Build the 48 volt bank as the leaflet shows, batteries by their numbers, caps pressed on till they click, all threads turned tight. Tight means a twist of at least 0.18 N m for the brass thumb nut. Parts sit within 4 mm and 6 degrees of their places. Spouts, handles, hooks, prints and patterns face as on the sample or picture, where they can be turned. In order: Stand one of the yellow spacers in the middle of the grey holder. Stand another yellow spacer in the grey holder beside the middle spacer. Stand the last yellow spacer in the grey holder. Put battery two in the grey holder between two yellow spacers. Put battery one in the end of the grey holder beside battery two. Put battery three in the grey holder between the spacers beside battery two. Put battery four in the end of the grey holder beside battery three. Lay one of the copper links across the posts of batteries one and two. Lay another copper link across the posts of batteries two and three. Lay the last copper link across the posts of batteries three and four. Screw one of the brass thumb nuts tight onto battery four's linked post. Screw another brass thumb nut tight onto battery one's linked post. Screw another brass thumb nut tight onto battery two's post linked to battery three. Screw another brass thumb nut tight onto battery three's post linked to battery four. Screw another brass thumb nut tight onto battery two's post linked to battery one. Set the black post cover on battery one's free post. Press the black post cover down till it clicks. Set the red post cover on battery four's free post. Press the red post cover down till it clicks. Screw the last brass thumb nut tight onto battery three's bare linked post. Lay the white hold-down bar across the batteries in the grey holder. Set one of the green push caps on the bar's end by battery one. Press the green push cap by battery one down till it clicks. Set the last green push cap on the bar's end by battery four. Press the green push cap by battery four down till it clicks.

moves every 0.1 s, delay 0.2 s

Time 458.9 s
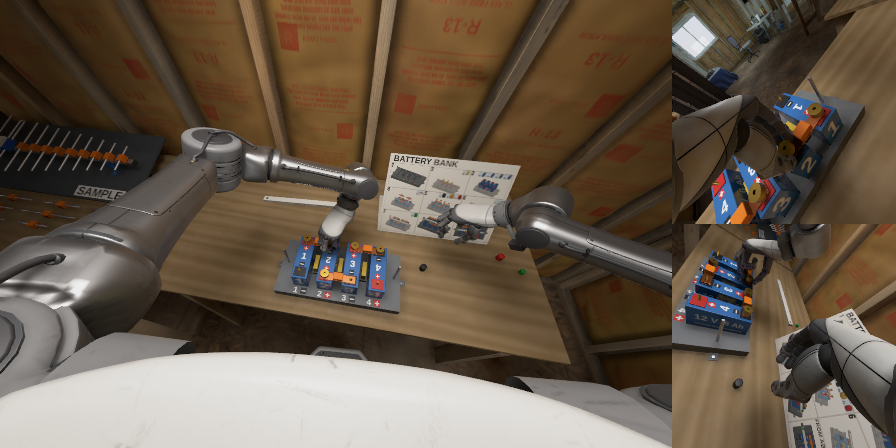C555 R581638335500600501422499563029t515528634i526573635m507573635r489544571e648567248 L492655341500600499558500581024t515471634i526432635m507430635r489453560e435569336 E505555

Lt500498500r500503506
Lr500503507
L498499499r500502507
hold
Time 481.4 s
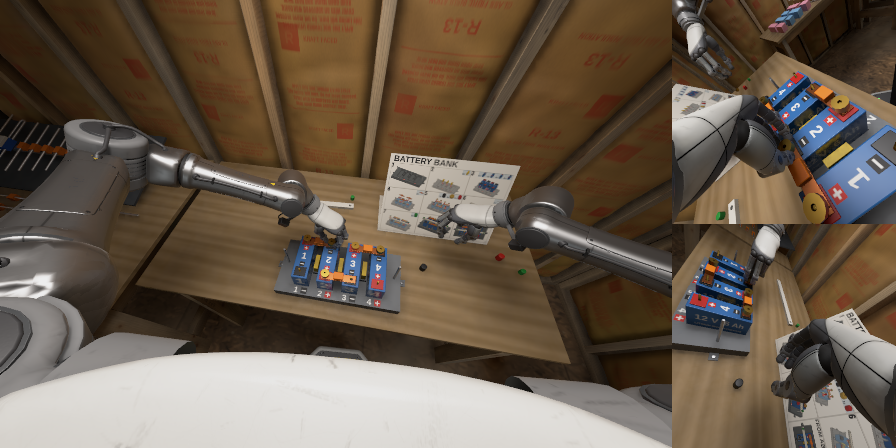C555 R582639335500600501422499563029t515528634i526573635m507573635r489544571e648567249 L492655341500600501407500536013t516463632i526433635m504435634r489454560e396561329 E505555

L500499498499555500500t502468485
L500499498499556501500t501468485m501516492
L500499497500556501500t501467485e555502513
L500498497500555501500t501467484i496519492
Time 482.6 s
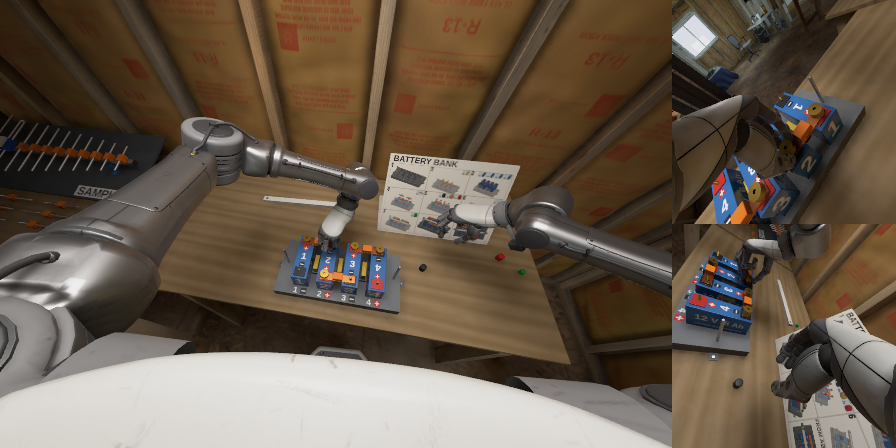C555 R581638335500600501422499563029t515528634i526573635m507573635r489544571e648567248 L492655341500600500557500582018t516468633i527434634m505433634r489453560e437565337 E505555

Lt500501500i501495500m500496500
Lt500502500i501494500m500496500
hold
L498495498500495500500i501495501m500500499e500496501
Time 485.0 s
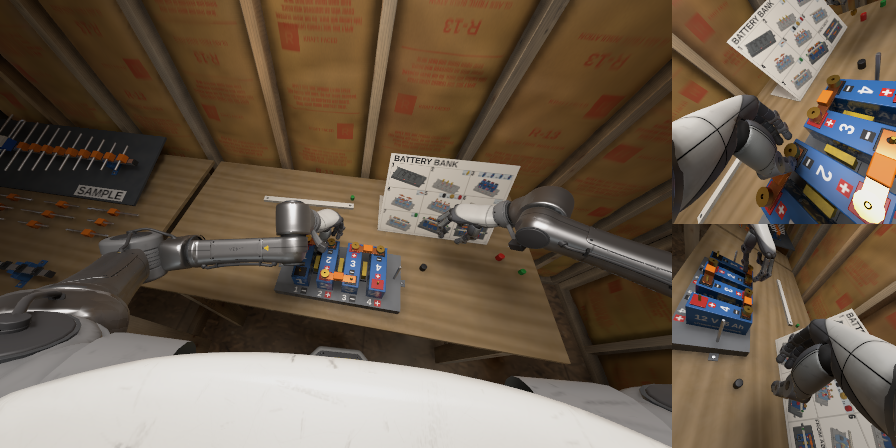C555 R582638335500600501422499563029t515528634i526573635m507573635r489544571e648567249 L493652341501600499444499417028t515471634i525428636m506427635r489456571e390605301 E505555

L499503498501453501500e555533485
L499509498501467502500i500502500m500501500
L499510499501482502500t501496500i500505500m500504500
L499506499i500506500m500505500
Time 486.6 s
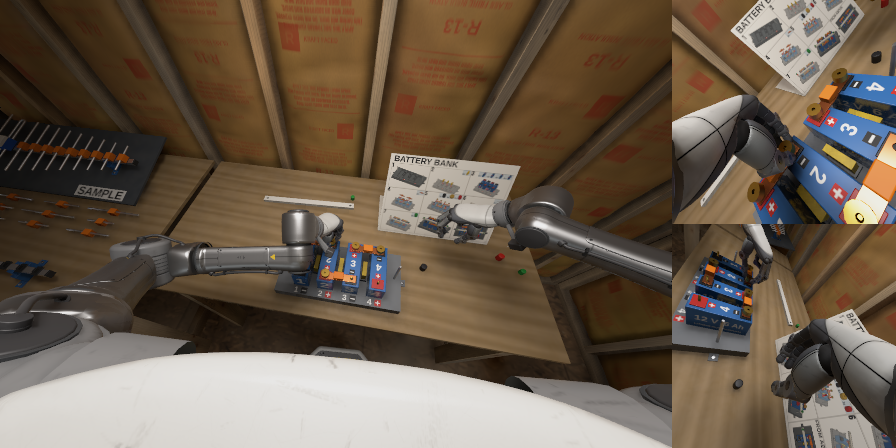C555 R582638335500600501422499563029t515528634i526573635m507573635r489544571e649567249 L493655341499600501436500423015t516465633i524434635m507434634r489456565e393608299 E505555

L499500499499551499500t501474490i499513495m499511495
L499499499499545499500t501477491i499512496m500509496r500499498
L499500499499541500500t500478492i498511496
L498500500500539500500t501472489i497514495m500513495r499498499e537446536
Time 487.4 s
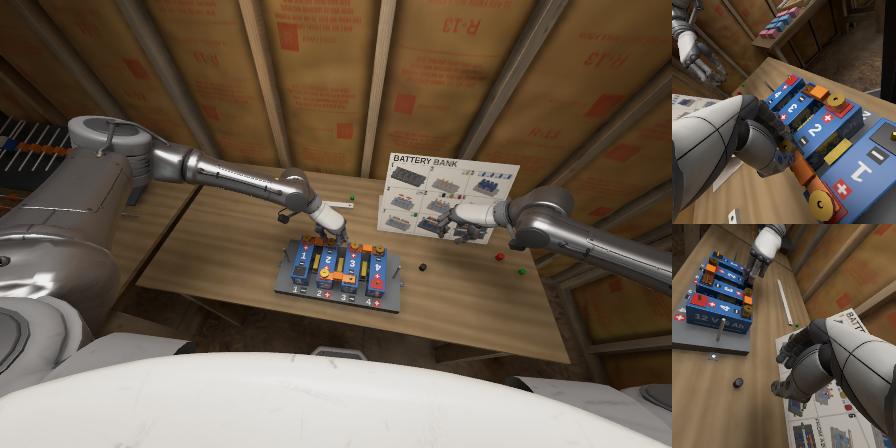C555 R581638335500600501422499563029t515528634i526573635m507573635r489544571e648567249 L492655341500600501410499544015t516465633i526434635m506433634r489453560e397560330 E505555

L500499498499555501500t502467485i496519492m500516492
L500499498499555501500t502469487i496518493m500515493e552505512
L499499498500555501500t501470488i497516494m499514494
L499499498500556501500t501471488m499513494e551499508
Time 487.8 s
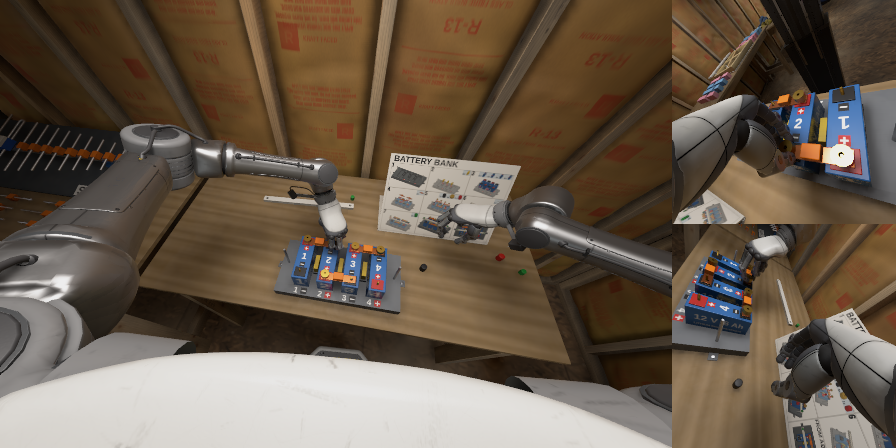C555 R582639335500600500422500563029t515528634i526573635m507573635r489544571e648567248 L492655341501600500464500593015t516465633i526435635m507433634r488453560e413566334 E505555

L499499498500556501500t501472489m499513495
L499499498500550501500t500481494i498510497m500508497e538496503
L499499498500532501500t500495499i499502499m500502499
L498499498500514501500t500500499i500499500m500499500
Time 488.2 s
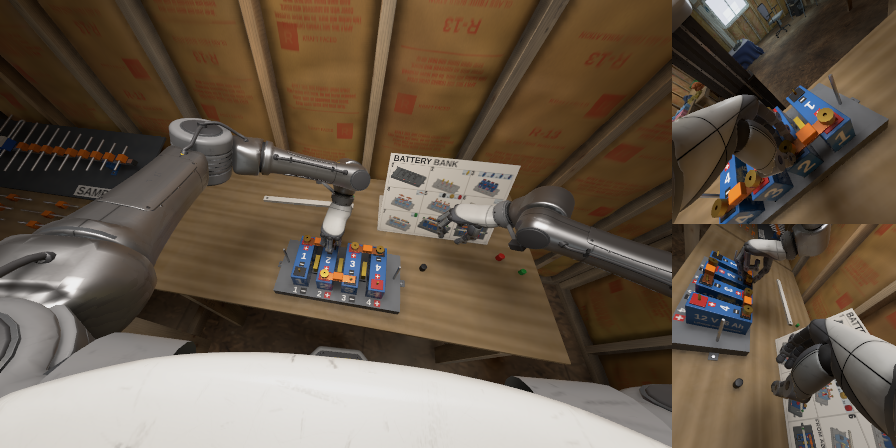C555 R581638335500600500422499563029t515528634i526573635m507573635r489544571e648567248 L492655341500600499547500588015t516466634i527435635m506434635r488453560e435565337 E505555

L498499498500504500500t500500499
Li500499500m500499500
Lt500499500i500498500m500499500
Lt500502500i500495500m501496500
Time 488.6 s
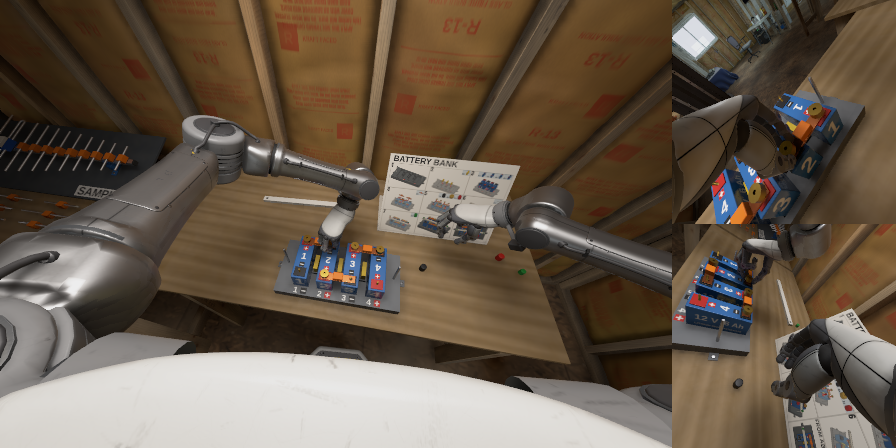C555 R581639335500600500422499563029t515528634i526573635m507573635r489544571e648567248 L492655341500600499558501582019t515469633i527434635m506432635r488453560e437565338 E505555

L499499499t499503500i499492500m501494500r500502504
Li499492500r501503507
L499498499500498500500m500498500r501503507
L499492499500490500500i500500501r500501506
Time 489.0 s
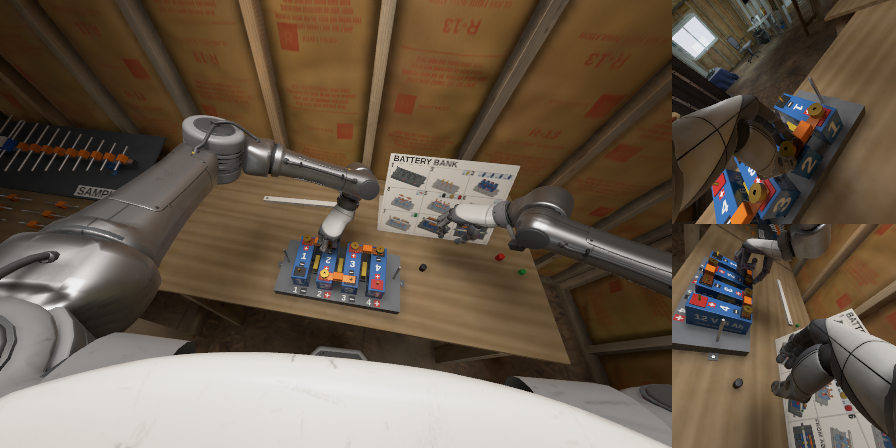C555 R581639335500600501422499563029t515528634i526573635m507573635r489544571e648567248 L492655341500600499558501582027t515471634i526428635m507428635r489454562e437565338 E505555

L499487499501479500500t500500501r500500504
L498491499501463500500i500502500r500500503e477497500
L498497499500450500500m500501501e464501496
L498499500500444499500
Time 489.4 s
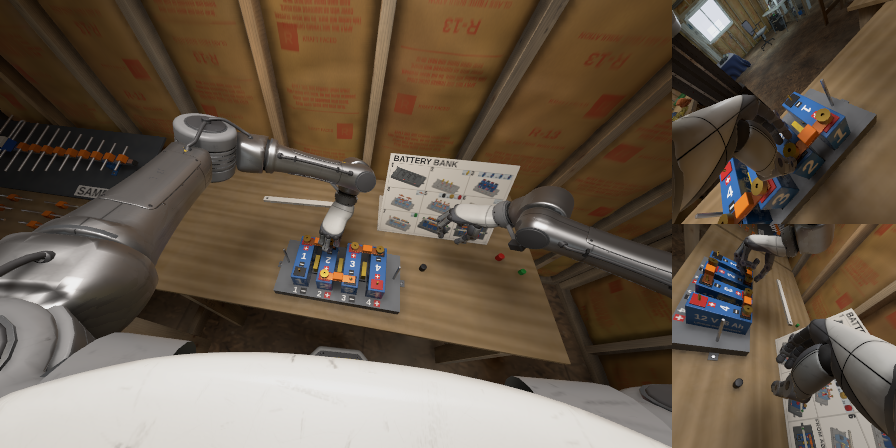C555 R581639335500600501422499563029t515528634i526573635m507573635r489544571e648567248 L492652341500600500540500592029t515472634i526427636m507427635r489456570e434564338 E505555

L498499500500443499500r500500501e453502491
L498499499500443499500
L498499499500443499500e450494486
L498500499500444499500
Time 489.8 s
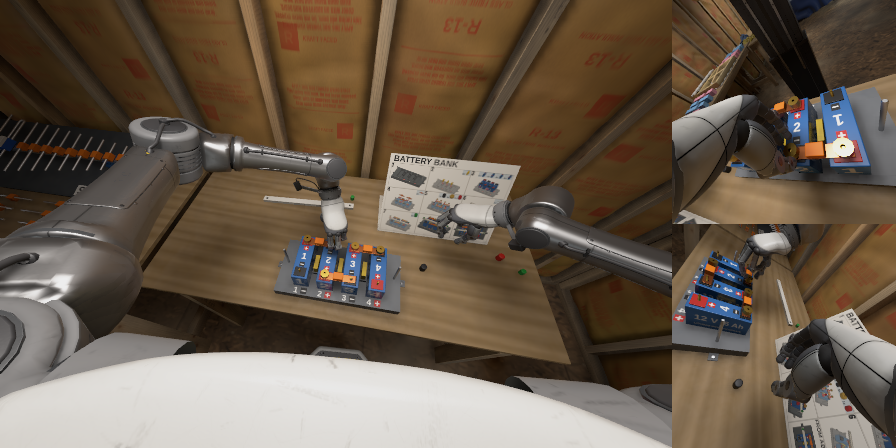C555 R581638335500600501422499563029t515528634i526573635m507573635r489544571e648567248 L493652341499600500462499593028t515472635i525427635m507428636r489456571e418563335 E505555

L498500499501446499500
L499500498501451498500
L500498497500457498500e466520478
L500499496500458498500
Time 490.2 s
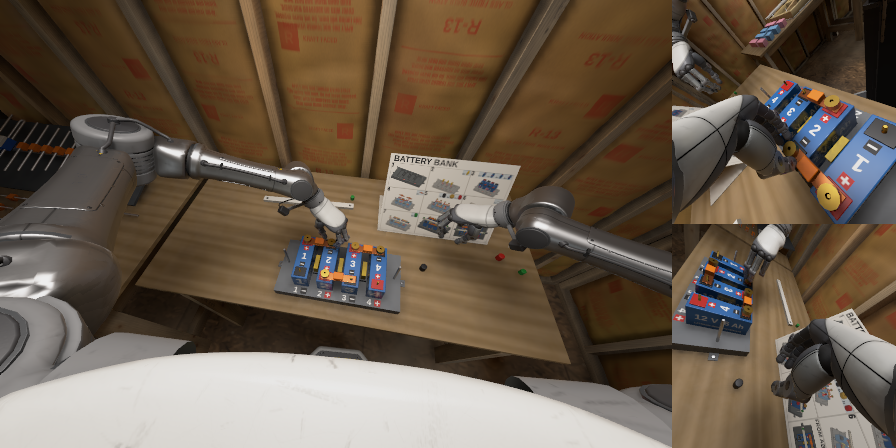C555 R582638335500600501422499563029t515528634i526573635m507573635r489544571e648566248 L492652341498600500408498538028t515472635i525427635m507428636r489456571e400560330 E505555

L499501497501454499500
L499500498502449499500
L499500499502445499500
L500499500502443499500
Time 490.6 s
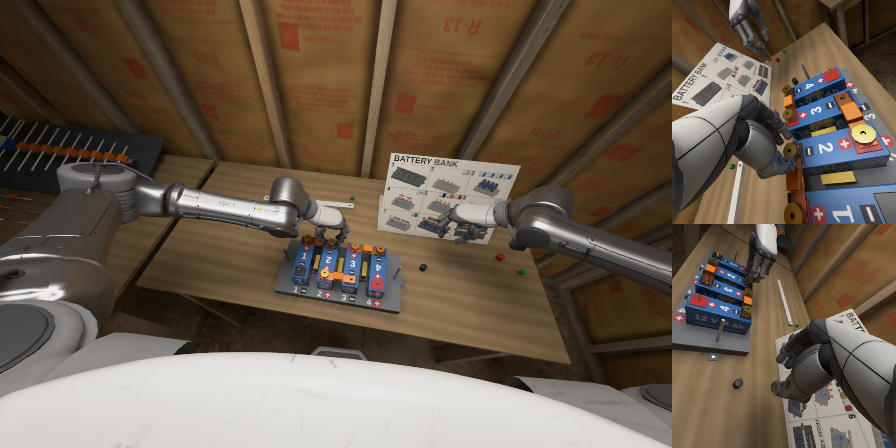C555 R582638335500600501422499563029t515528634i526573635m507573635r489544571e648566248 L493652341499600499403498476028t515472635i525427635m507428636r489456571e387575319 E505555

L500500500502442500500
L500500500502442500500
L500500500502442501500e555552479
L499501499501446501500
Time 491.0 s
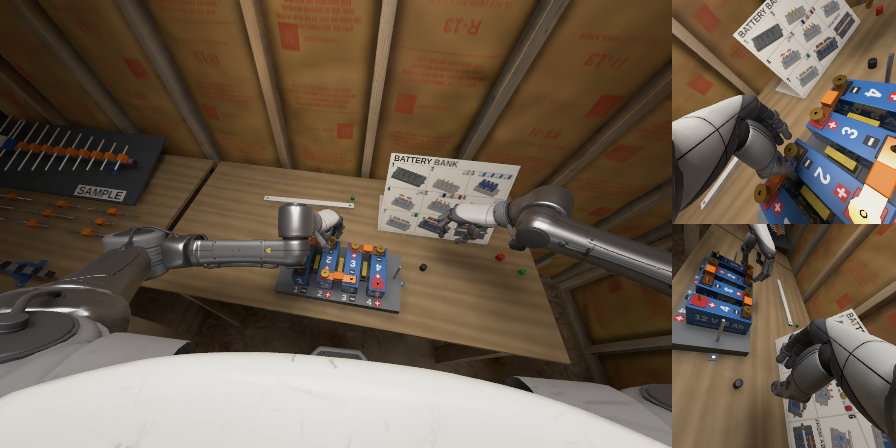C555 R582638335500600501422499563029t515528634i526573635m507573635r489544571e648567249 L493652341501600499450499413028t515472635i525427635m507428636r489456571e391604302 E505555

L499506498501458502500
L499510497501473502500t501497500i500502500m500503500e533518491
L499508498501487501500t501494500i500505500m500506500
L498504499
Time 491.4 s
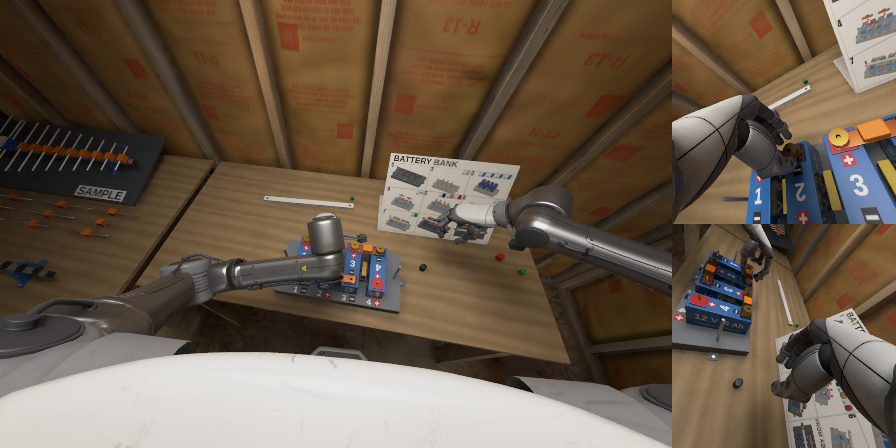C555 R581639335500600500422499563029t515528634i526573635m507573635r489544571e648567249 L492654341501600500519500402027t515471635i525428635m507428636r489456571e413623293 E505555

Lt501495500i500505500m500504500
L499500499500500501500t501487496i499505498m500506497r500500499
Lt504467486i498514494m499515492r500500497
L499500500500505500500t507453474i497522490m499522487
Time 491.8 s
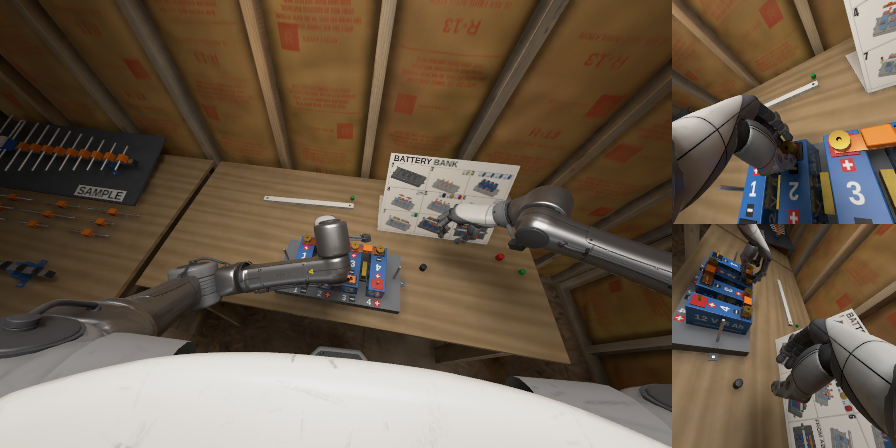C555 R581638335500600501422499563029t515528634i526573635m507573635r489544571e648567249 L492655341500600500522500403019t515468635i526432636m507433636r489456571e415624292 E505555

L499499500500525500500t506457478i497521492m499520490r500500497
L499498501501545500500t506454473i496523490m501521489r500500497e450468517
L497498501500555499500t506454473i495523490r500500497
L499499500499557499500t505457476i494520492m500520490r500500497e448449523
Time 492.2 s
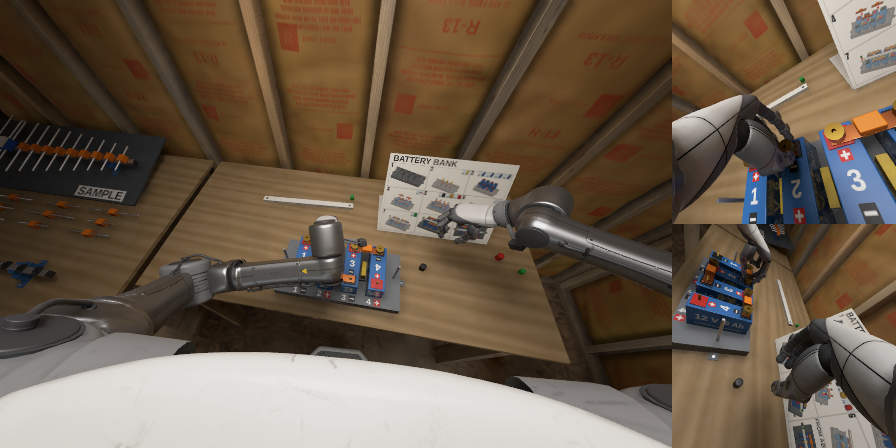C555 R581638335500600501422499563029t515528634i526573635m507573635r489544571e648567249 L492655341499600500490500400013t516464634i528434634m505436634r489456567e404618296 E505555

L501499499499557499500t504464482i493516494m497517492r500499497
L501499498500557499500t503471487i494513495m498513494r500499497
L501499499499557499500t501479492i497510497m501509496r500499497e483428542
L501499498499555499500t501484494i497508497m501507497r500499497
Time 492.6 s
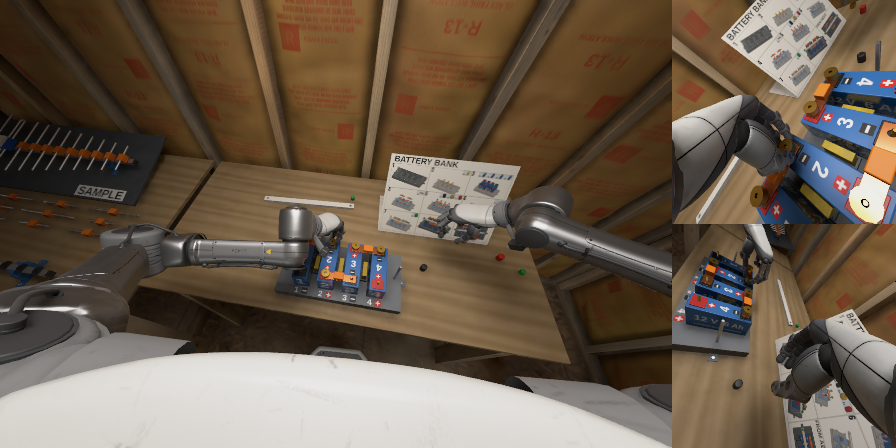C555 R582639335500600501422500563029t515528634i526573635m507573635r489544571e649567249 L493656341499600501421499439013t516464633i527433635m505435634r489455564e387596306 E505555

L501499498499546499500t501485495i497506498m501506498
L500499498499538499500t501481494i497508498m501508497r500499498
L499499499499534500500t502471488i497513495m500513494r500499499e538435539
L499500500499533500500t504462482i497518493m500518491e533461526
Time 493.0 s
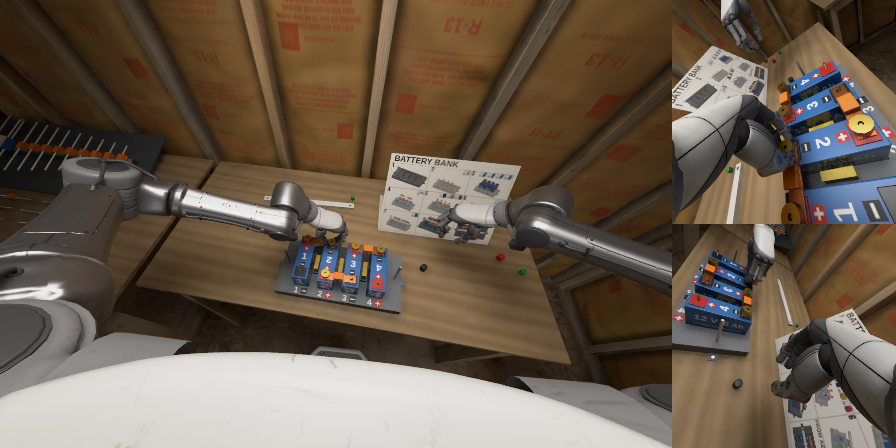C555 R582638335500600500422500563029t515528634i526573635m507573635r489544571e649567248 L493655341500600501400500502015t516465633i526434635m506434635r489454560e391566324 E505555

L499500500499535500500t504464483e524497512
L500499498499537500500t503465483
L500499498499541500500t503466484
L500499497499549500500t502468485i496517493m500516492
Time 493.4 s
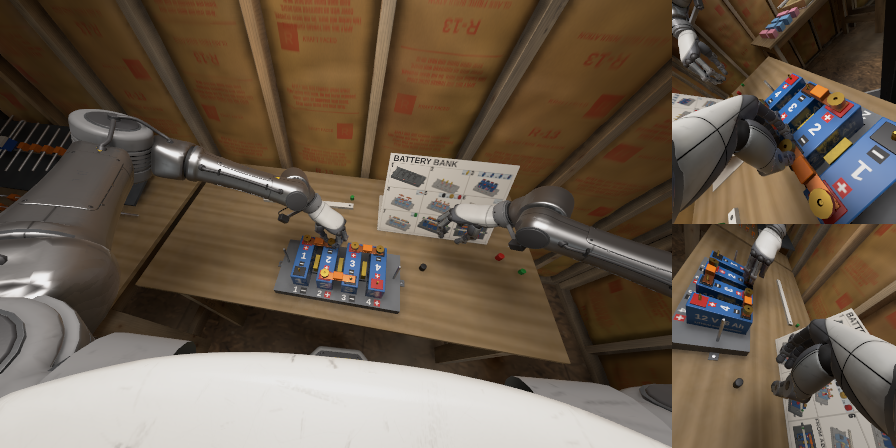C555 R581639335500600501422499563029t515528634i526573635m507573635r489544571e648567249 L492656341500600501413499549014t516464633i527434635m505434635r489454560e401560331 E505555

L500499497499555500500t502470487i496516494m501515493e546513512
L500499497499557500500t501473489i496514495m501514494
L500499497500557501500t501473489m501513494e554503511
L499499497500557501500t501474489i497513495m500512494
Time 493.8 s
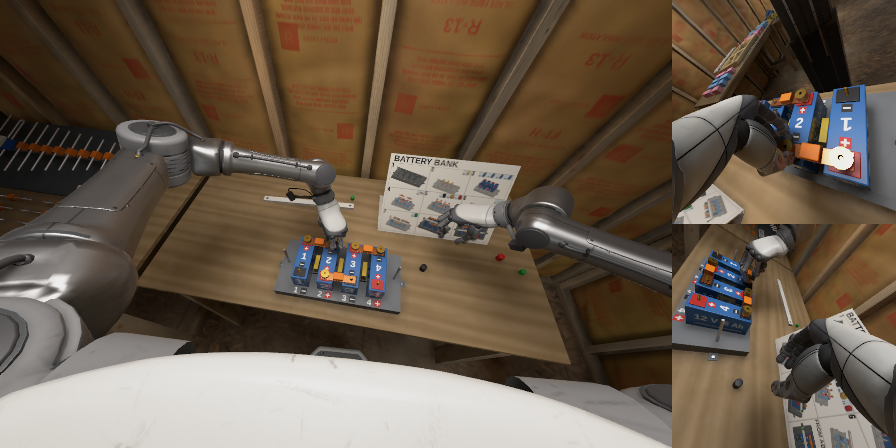C555 R581639335500600500422500563029t515528634i526573635m507573635r489544571e648566248 L492655341501600500468500595014t516464634i526433635m506434635r489454560e417565335 E505555

L499499497500547501500t500486496i499507498m500506498e544497506
L498499497500527501500t500499500i501500500m501500500
L498499498500511501500t500500499m500499500
L497499498t500500499i500499500
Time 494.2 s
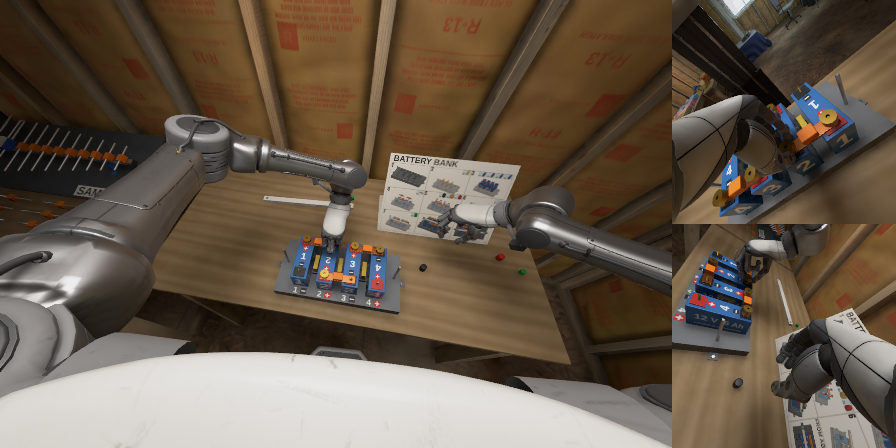C555 R581638335500600500422499563029t515528634i526573635m507573635r489544571e648566248 L492655341501600500529500596016t516466634i527433635m506434635r489454560e432563337 E505555

Li499499500m500499500
Lt500499500i499498500m500499500
Lt500502500i500495500m501495500r500500501
Lt499503500i500496500m501494500r500502505
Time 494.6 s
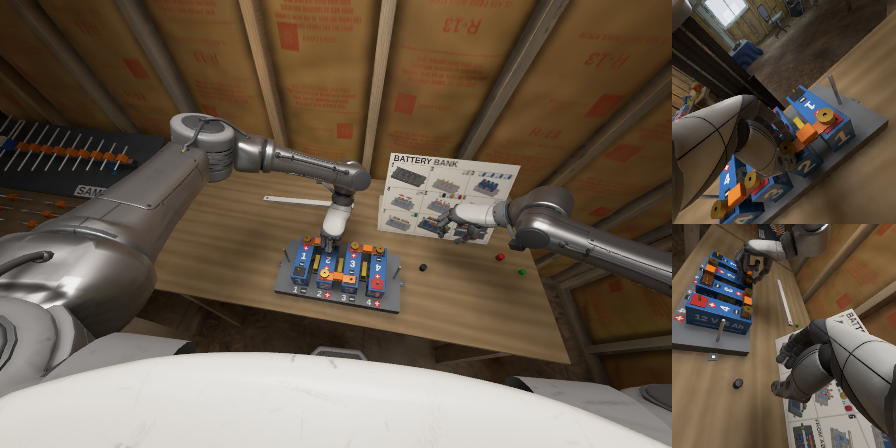C555 R581638335500600501422499563029t515528634i526573635m507573635r489544571e648567248 L492655341500600499532500595021t515469634i526431635m506432635r489454560e433564338 E505555

Lt499503500r500503507
L499499499500496500500m500499500r500503507
L499499499500488500500m500501500r500501506
L499499499500478500500i499500500r500500504
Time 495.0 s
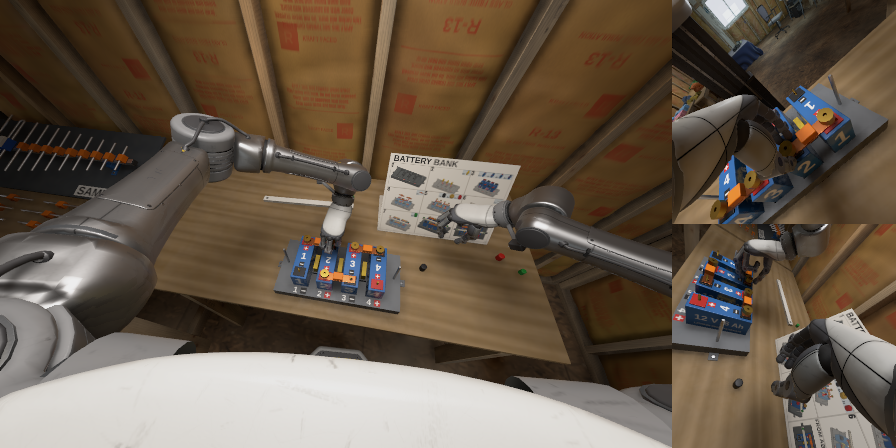C555 R581638335500600501422499563029t515528634i526573635m507573635r489544571e648567248 L492655341500600499530501595029t515472634i526428635m506426635r489457567e433564338 E505555

L499500499500468500500
L498500499500462499500t500499500r500500502e471502496
L498499499501460499500r500500501
L499498498500460499500
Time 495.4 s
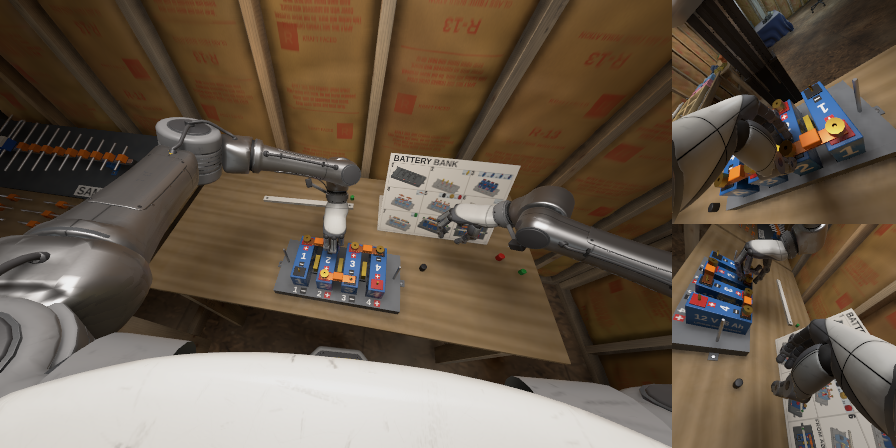C555 R581638335500600501422499563029t515528634i526573635m507573635r489544571e648567248 L492655341499600500489500599028t515472634i525427635m506428635r489457571e423565336 E505555

L499499498500460499500
L499499499500464499500e470497492
L499500499500471499500
L499499499500482499500t500498500i500502500m500503500
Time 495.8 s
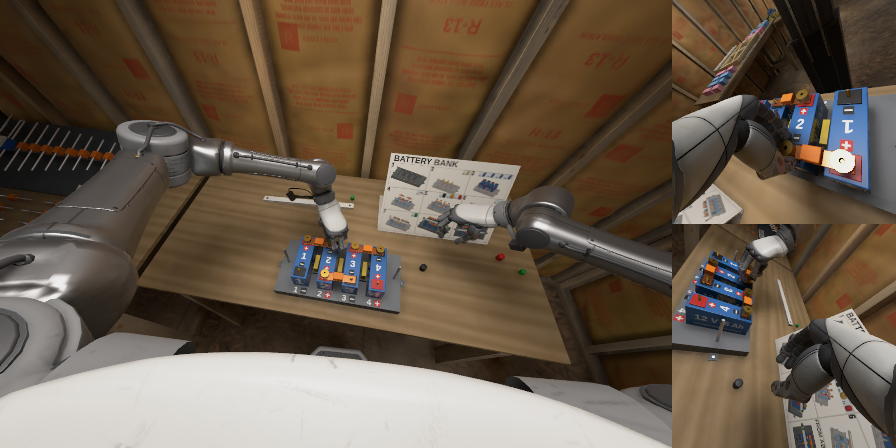C555 R581638335500600501422499563029t515528634i526573635m507573635r489544571e648566248 L492655341499600500443500582027t515471634i525427635m506428635r489457571e412564334 E505555

L499500498500492499500t501496500i500503500m500505500
L499501498i500503500
Lt501497500i500503500m500505500
Lt500502500i500503500m500505500
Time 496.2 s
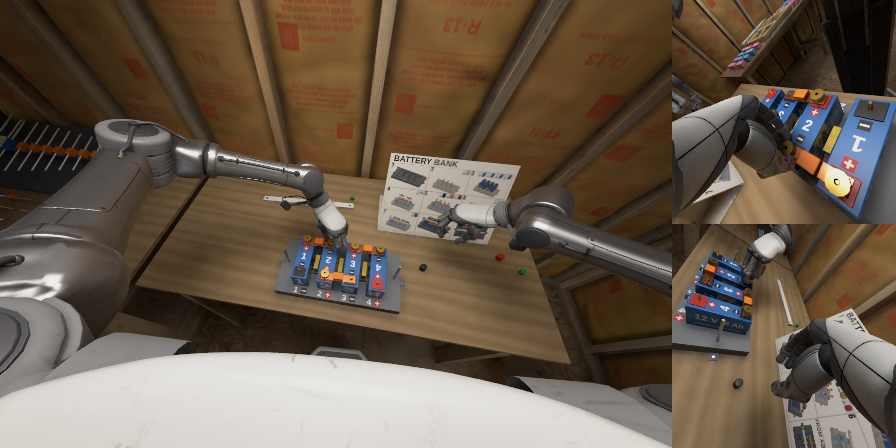C555 R582638335500600501422499563029t515528634i526573635m507573635r489544571e648566248 L493655341500600500426500567021t515468634i525430635m506432635r489457571e405563332 E505555

Li500504500m500505500
Lm500499500
Lt501492498i500501499m500503498
L498500500500512500500t502478493i499507497m500509495r500500497
L498500500500534500500t504466487i498513495m499516492e532507509
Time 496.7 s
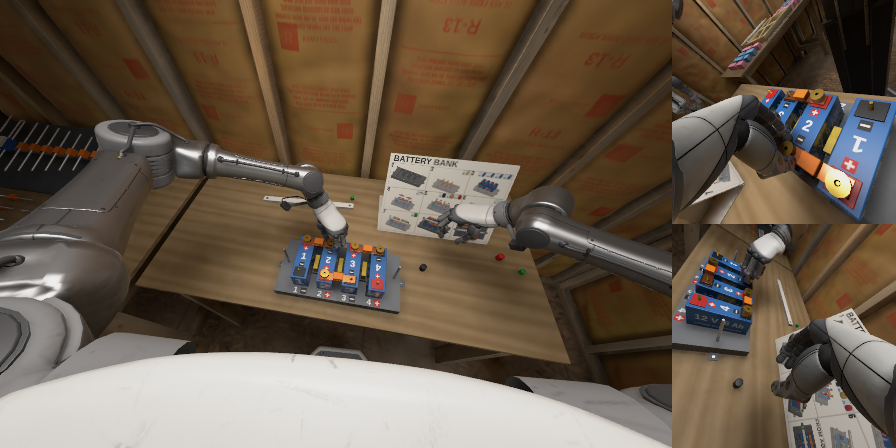C555 R581638335500600501422499563029t515528634i526573635m507573635r489544571e648567249 L493655341500600500426501568020t515469634i525433635m506434635r489457571e405563332 E505555

L499500499500551500500t503469488i498515495r500500497
L500499498500557501500t502477492i498512496m500514494r500500497e554502512
L499499497500546501500t502475490i497514495m501515493r500500497
L498499497500524501500t503471488i497516495m501516493r500500497
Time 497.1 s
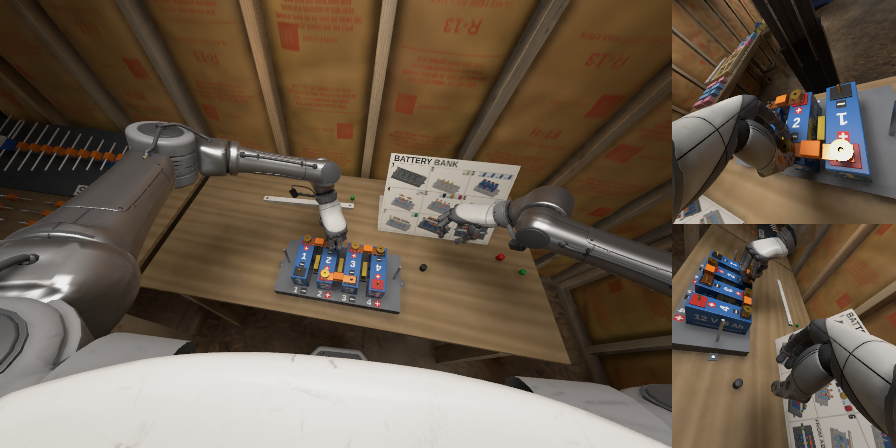C555 R581639335500600500422500563029t515528634i526573635m507573635r489544571e648567248 L493656341501600500479501598015t516465633i526433635m505435635r489457568e420565335 E505555

Lt503468486i497517494r500499497
Lt503468486m500514493r500499497
L496499498t503467486r500499497
Lt503467485
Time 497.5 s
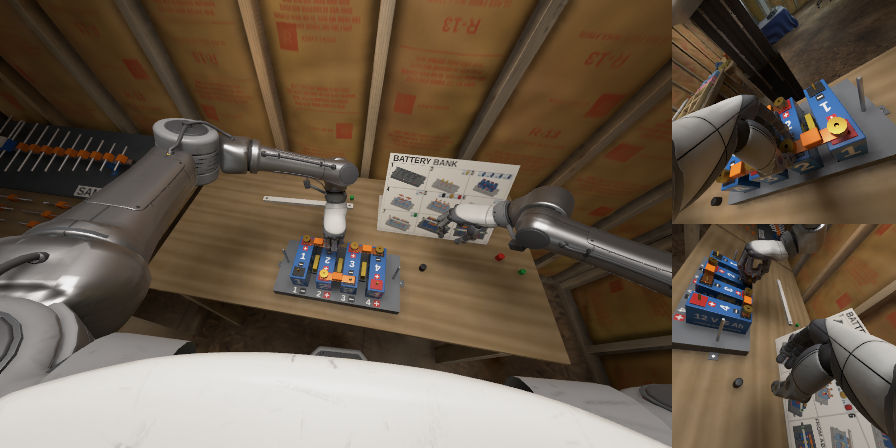C555 R581638335500600500422499563029t515528634i526573635m507573635r489544571e647566248 L492656341501600499500501600015t516466634i526433635m506437635r489456564e425565336 E505555

Lt503467485r500499498
Lt503468486
Lt503468486r500499499
L497499498501512500500t503468486r500499499
L496499498501533500500t502468486e527499503
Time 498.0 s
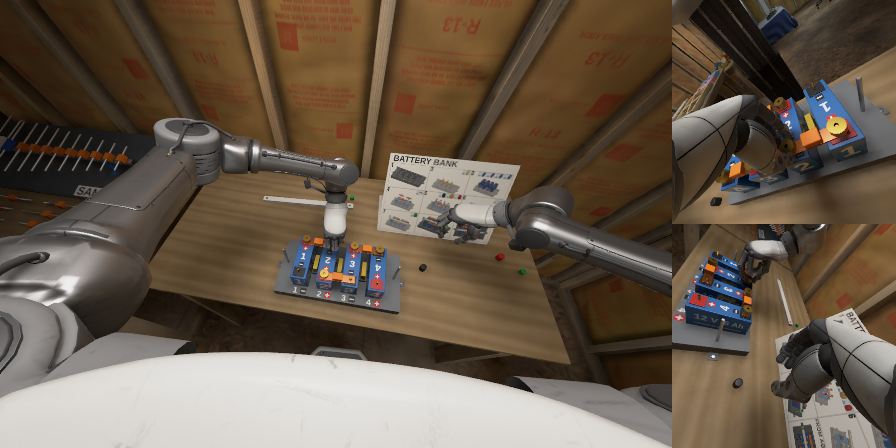C555 R581638335500600501422499563029t515528634i526573635m507573635r489544571e648567248 L492656341500600499500501600015t516466633i525432635m505437634r489455561e425565336 E505555

L496499498500537501500t502468486i497518493m501512494e531497503
L496499499500522501500t502468486m501509495
Lt502469486i498519492m500507496
Lt502469486i498520492m500506497
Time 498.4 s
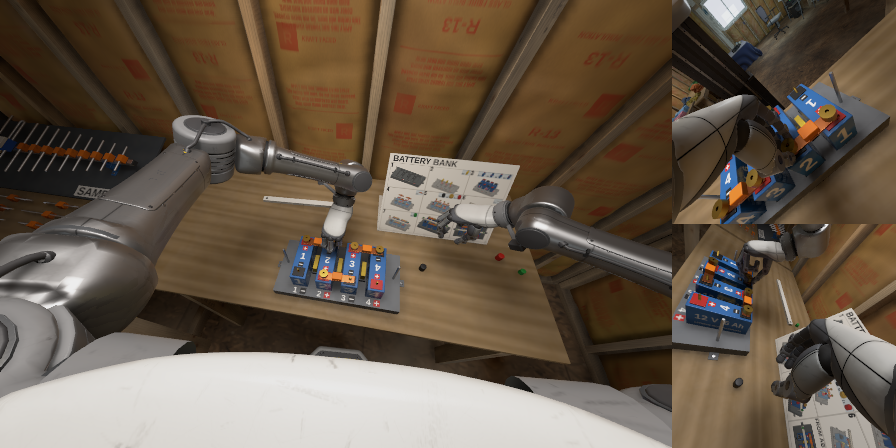C555 R581639335500600501422499563029t515528634i526573635m507573635r489544571e647567248 L493656340500600499537501593012t516465633i525432635m506442633r489454560e432564338 E505555

Lt502469486
L494499500t501469486
Lt501469486m500505497
Lt501469486
